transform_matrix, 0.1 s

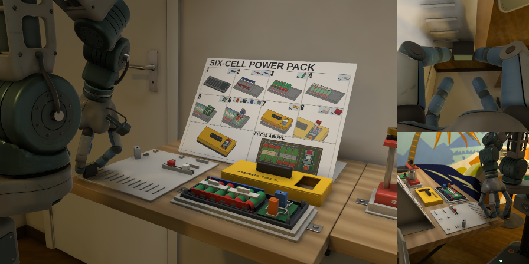R 415 -52 846, 14 35 -93, -41 87 27, 55, tips 0 -37 157, 37 0 157, 0 37 157, -36 0 157. Base. Camera -248 -485 1095, 94 23 -24, 24 -97 2
matrix: -0.901 -0.411 0.140 0.415 -0.344 0.872 0.349 -0.052 -0.266 0.266 -0.927 0.846; gripper: 0.055; thumb: 0.000 -0.037 0.157; index: 0.037 0.000 0.157; middle: 0.000 0.037 0.157; ring: -0.036 0.000 0.157
base: 0.000 0.000 0.000

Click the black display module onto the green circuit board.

matrix: -0.901 -0.411 0.142 0.414 -0.343 0.872 0.349 -0.055 -0.267 0.266 -0.926 0.845; gripper: 0.049; thumb: 0.000 -0.034 0.157; index: 0.034 0.000 0.157; middle: 0.000 0.034 0.157; ring: -0.033 0.000 0.157
